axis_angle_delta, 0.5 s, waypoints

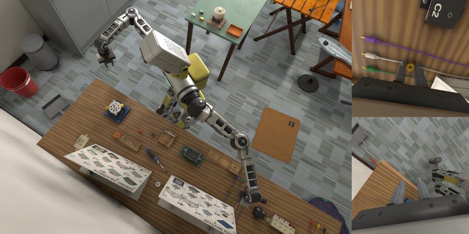R 358 -386 162, 0 0 -100, -100 7 0, 30. L 9 764 15, 0 0 -100, 85 53 0, 21. Base. Camera 407 579 1394, -20 -31 -93, -88 48 3

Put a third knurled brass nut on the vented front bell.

right position: 0.0 0.0 0.0
left position: 0.7 -1.3 5.6; rotation: 0.03 -0.02 1.00 2.4; gripper: 0.0
base: 0.0 0.0 0.0
